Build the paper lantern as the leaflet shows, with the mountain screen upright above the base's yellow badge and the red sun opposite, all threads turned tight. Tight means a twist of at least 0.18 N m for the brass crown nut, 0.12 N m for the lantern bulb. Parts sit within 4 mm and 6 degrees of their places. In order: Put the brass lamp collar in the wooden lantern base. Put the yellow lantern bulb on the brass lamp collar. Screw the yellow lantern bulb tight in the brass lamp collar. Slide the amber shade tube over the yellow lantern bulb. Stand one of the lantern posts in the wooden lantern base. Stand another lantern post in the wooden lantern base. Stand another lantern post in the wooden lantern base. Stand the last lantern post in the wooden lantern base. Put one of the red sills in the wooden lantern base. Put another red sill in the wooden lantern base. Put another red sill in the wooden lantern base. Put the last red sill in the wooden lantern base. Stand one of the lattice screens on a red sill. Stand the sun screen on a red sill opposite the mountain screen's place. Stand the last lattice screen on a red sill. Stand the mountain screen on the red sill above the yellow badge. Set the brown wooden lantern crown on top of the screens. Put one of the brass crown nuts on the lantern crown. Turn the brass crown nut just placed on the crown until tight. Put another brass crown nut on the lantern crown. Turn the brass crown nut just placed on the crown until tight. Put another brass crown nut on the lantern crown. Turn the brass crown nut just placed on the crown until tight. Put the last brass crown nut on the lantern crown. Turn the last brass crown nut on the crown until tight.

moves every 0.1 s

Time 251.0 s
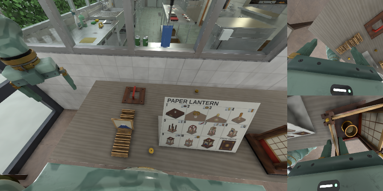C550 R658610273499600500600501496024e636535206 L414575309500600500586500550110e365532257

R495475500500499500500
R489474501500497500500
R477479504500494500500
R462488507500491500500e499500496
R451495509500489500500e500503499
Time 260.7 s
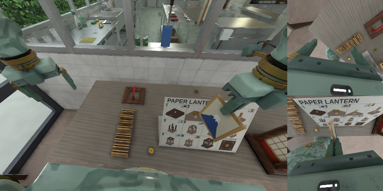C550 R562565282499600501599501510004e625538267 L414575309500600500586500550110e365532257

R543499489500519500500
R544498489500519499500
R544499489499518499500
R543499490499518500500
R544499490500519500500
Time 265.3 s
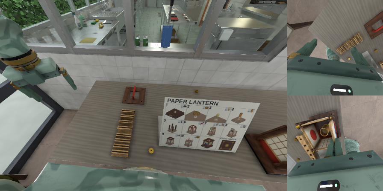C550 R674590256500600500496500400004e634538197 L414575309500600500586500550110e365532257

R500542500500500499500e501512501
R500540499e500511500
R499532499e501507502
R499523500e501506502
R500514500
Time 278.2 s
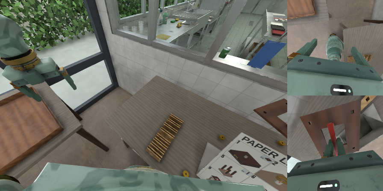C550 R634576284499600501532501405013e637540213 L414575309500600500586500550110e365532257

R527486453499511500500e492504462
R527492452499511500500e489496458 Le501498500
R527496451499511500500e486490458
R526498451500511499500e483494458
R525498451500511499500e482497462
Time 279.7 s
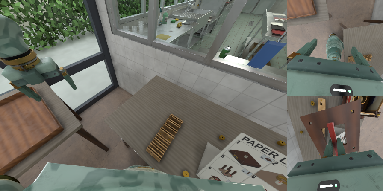C550 R674572200499600501469501405013e613535166 L414575309500600500586500550110e365532257

R517500448499511500500
R515502448499511500500
R514505448499511500500
R514508448500510499500
R514511449500510499500e505505504
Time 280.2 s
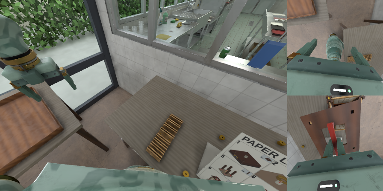C550 R682575172500600502450502413013e612533165 L414575309500600500586500550110e365532257

R512514453499510500500e509507508
R509516459499508500500
R507518471499506500500
R504521486
R502519495
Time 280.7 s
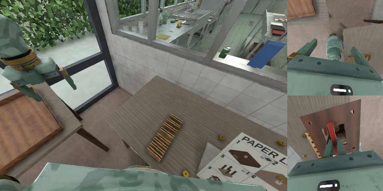C550 R686585156500600501441501419013e616537169 L414575309500600500586500550110e365532257

R501513499
R500507501
R500503501
hold
hold
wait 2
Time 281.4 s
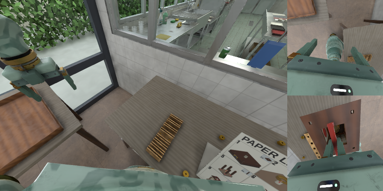C550 R687588155500600501441501419013e616540169 L414575309500600500586500550110e365532257

hold
R500500501
hold
R499499500
hold
hold
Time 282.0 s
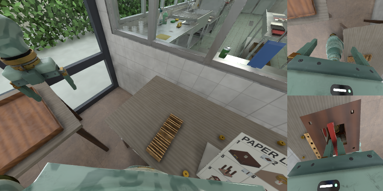C550 R686588156500600501441501419013e616540169 L414575309500600500586500550110e365532257

R499500500
R499502499500501499500
R498503499
R499504499
R500504499
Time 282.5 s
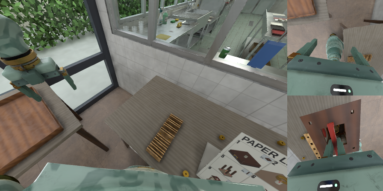C550 R686590155500600501440501420013e615541168 L414575309500600500586500550110e365532257

R500505500
R500505500
R499504500
R499504500
R500505500
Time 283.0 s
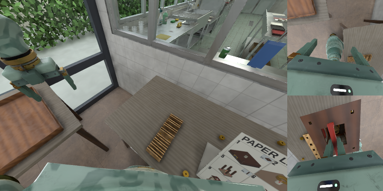C550 R686593155500600501440501420013e615543168 L414575309500600500586500550110e365532257

R500505500
R500505500
R500504500
R500504500
R500503500
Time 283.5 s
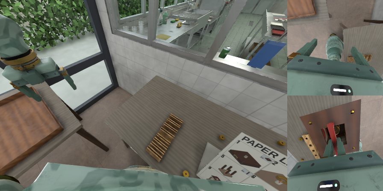C550 R686596155500600501440501420013e615545168 L414575309500600500586500550110e365532257

hold
hold
hold
R499500500501500500533
hold
R500499500500500500500
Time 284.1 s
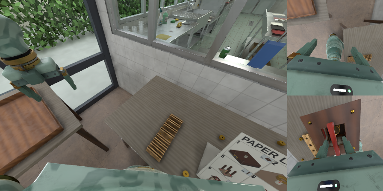C550 R686596155500600502440502420046e615545168 L414575309500600500586500550110e365532257

hold
R500494501
R501483501
R503477506500499500500
R507478514500496500500
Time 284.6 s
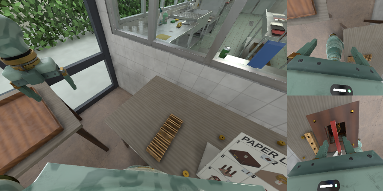C550 R687590157500600502441502419046e615541168 L414575309500600500586500550110e365532257

R513486526500494500500e512494512
R519496538500491500500e517499518
R522504546500489500500e518503522
R522508548500488500500e521505526
R520510548500488500500
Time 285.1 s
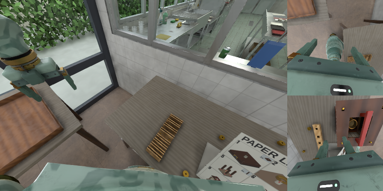C550 R697589180500600501458501409046e624540179 L414575309500600500586500550110e365532257

R518512548500488500500
R516512549500487500500
R514512550500486500500
R512512550500486499500
R509513550501486500500
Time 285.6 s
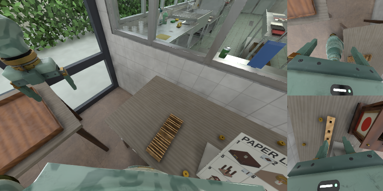C550 R704595205500600501480501402046e633543194 L414575309500600500586500550110e365532257

R506514550501485500500e510508528 Le500499500
R503514551500484500500e506508526
R500514551500484499500
R496514550500483499500
R491515549500483500500
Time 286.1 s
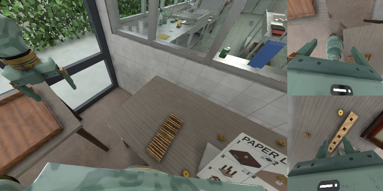C550 R704604235500600501513501401046e636545208 L414575309500600500586500550110e365532257

R487515548501483500500
R482515546501482500500
R477516544500482500500
R472516542500482500500e500503504
R468516539501483500500e500505501
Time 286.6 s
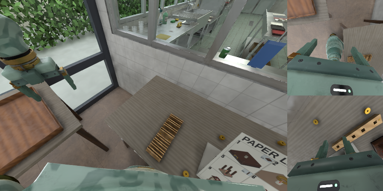C550 R692613260500600500546500411046e637546213 L414575309500600500586500550110e365532257

R465515536501483500500e500503500
R462515533501483501500
R459514531501484501500
R457514528500485500500
R454513524500485500500
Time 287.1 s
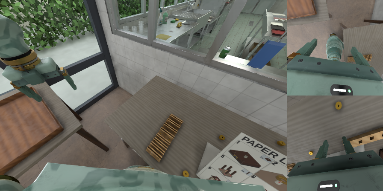C550 R669622277500600500570500429046e637546215 L414575309500600500586500550110e365532257

R453513522501485501500
R452512520501486501500
R451512518500487500500
R451511516500488500500
R450511514501488501500
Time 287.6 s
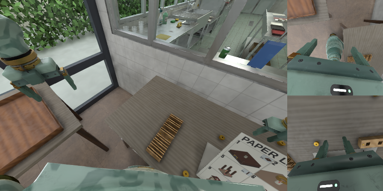C550 R643629286500600500586500449046e638544219 L414575309500600500586500550110e365532257

R449511512501488501500
R449510511500488500500
R453511510500489500500
R460514507500491501500
R472517504500494501500e497506518
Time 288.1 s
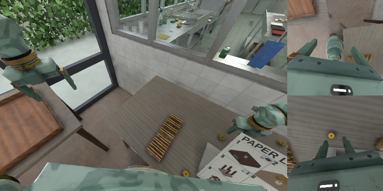C550 R618636291500600500594500467046e638543231 L414575309500600500586500550110e366532257

R486519502
R495518500501499500500
R499512501
R500506500
R500503499
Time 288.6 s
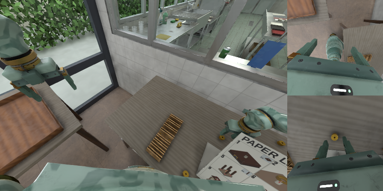C550 R616643291500600501595500469046e637546236 L414575309500600500586500550110e365532257

hold
R500500500
hold
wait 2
R499509500
R497518500
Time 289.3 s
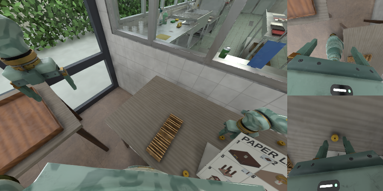C550 R615646292500600501595500469046e637546237 L414575309500600500586500550110e365532257

R498519500
R499515500
R500510500
R500506499
R500503500
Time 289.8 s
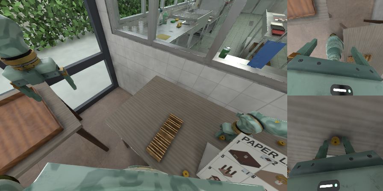C550 R615652292500600501595501469046e636549241 L414575309500600500586500550110e365532257

R500502500
hold
hold
hold
R500500500500500500472
hold
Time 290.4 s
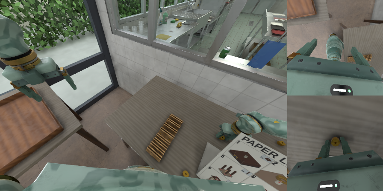C550 R615653292500600501595500468026e636549242 L414575309500600500586500550110e365532257

hold
R500499499
R500493499
R500483500500500500491
R500472500
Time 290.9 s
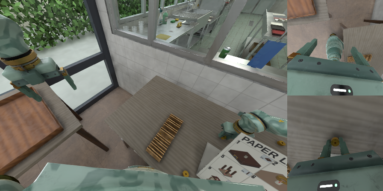C550 R615648292500600501595500469026e636548240 L414575309500600500586500550110e365532257

R500461499
R501454499
R500451500
R500450500
R500450500
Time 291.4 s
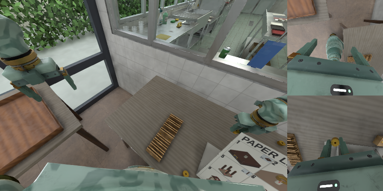C550 R615622291500600501595501469026e638543228 L414575309500600500586500550110e365532257

R500450500500501501500
R500449500
R500449500
R500449500
R500451500
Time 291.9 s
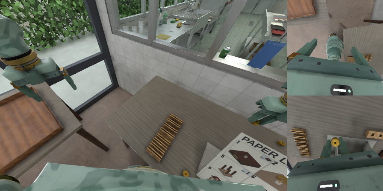C550 R615595291499600502595501468026e638541222 L414575309500600500586500550110e365532257

R500452500
R500458500
R500467501
R500478501
R500490500
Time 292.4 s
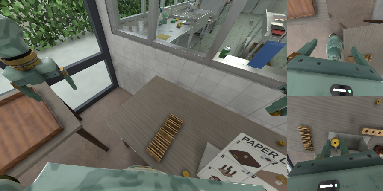C550 R615577291499600501595501469026e638539224 L414575309500600500586500550110e365532257

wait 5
R500500499
hold
hold
R500500500
hold
B499499498
B495496493
